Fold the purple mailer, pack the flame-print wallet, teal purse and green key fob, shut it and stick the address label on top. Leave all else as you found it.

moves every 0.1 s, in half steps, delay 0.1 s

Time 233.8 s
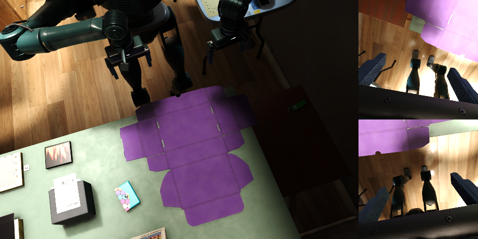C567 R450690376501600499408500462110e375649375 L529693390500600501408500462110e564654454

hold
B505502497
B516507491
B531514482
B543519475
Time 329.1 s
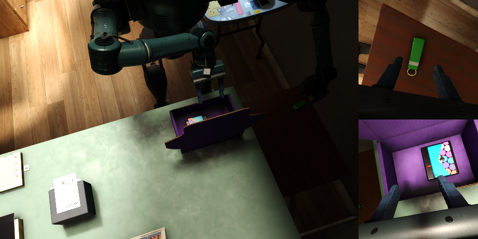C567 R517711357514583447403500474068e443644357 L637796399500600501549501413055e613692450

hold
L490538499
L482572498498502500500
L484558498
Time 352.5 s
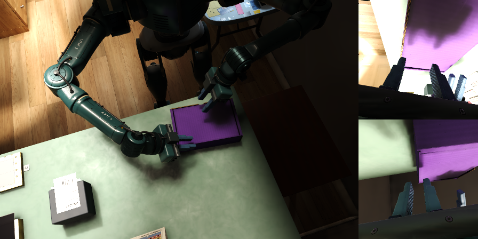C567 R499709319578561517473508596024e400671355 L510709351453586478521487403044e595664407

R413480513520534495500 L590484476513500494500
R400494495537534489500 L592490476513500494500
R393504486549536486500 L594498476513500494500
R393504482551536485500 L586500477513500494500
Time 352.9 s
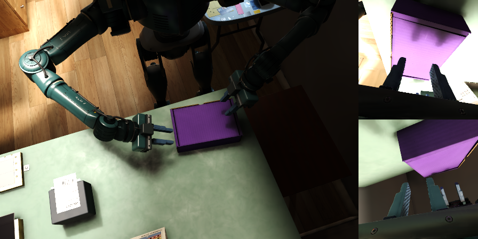C567 R480706321583555506498492600030e381667367 L530705346457589487521496402044e599663411

R395504481551534485500 L553500487
R397504481549534486500 L520500495
R395506481549534486500
R393506484549534486500
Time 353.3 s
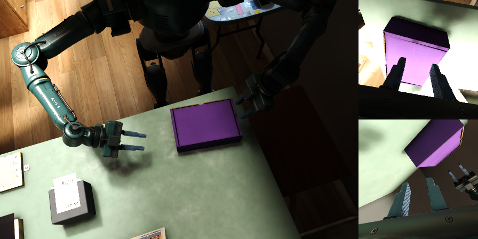C567 R457706317590544501520456587030e369672378 L539705343459591491521500402044e600664412

R395504483549534486500
R393504482551536485500
R395504481550536483500
R395504481549534486500
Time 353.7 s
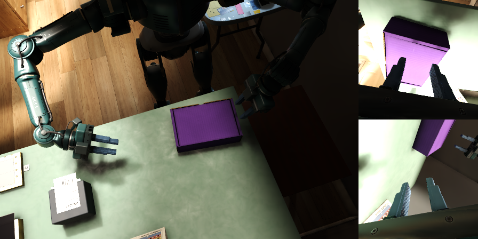C567 R434707313593535492533425558030e362674387 L539705343459591491521500402044e600664412

R395504481549534486500
R395504481549536486500
R397504483549536486500
R395504481549534486500
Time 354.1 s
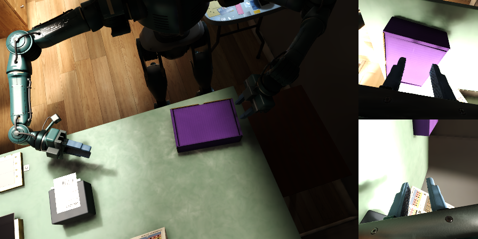C567 R412708309593529479533407518030e359675393 L539705343459591491521500402044e600664412

R395504481549534486500
R395504481549536486500
R395504481549536486500e503496492
R403502484545532486500e508494483 Le498496500
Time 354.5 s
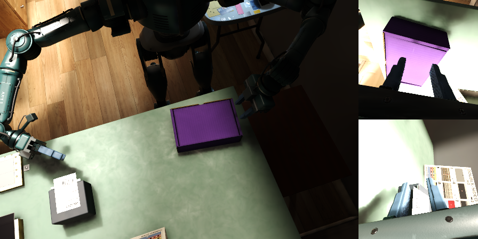C567 R389709305589529465522405477030e358675395 L539705343459591491521500402044e600664412

R440500490529520492500 L500502500
R479500495
hold
R502502500500500500500
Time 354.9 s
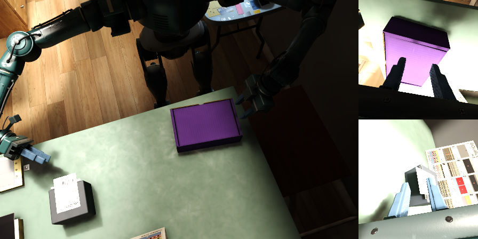C567 R378709303586531460513410458030e359674392 L539706343459591491521500402044e600663412

R503504496500500500497
R523522473498496498500
R542540448497492496500
R550540447
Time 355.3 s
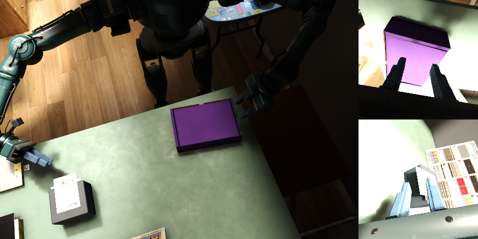C567 R381712299587530462513410459027e361675389 L539705343459591491521499402044e600663412

R543524462500498498500
R535512475
R532508480498500500500
R521506487
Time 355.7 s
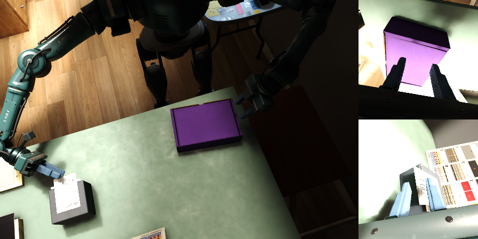C567 R390717292589528463512409460027e369679378 L539705343459591491521499402044e600663412

R509502495
hold
R498500500500500500473
hold
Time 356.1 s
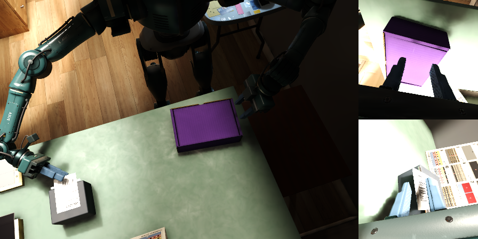C567 R392717290589528463513409460027e370679377 L539706343459591491521500402044e600663412

R500500500
hold
hold
hold
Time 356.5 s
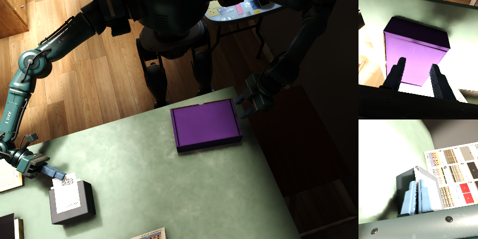C567 R392715290589527463511408462001e370679377 L539705343459591491521499402044e600663412

hold
hold
hold
R497508510
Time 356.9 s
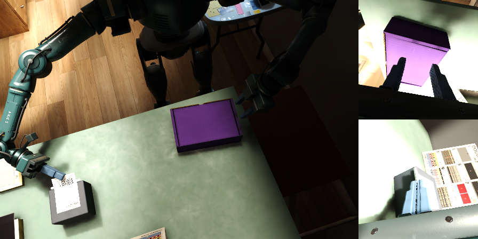C567 R392715290589526462511408463000e370679377 L539706343459591491521499402044e600663412

R494496519
R492482529
R488468534
R489450538
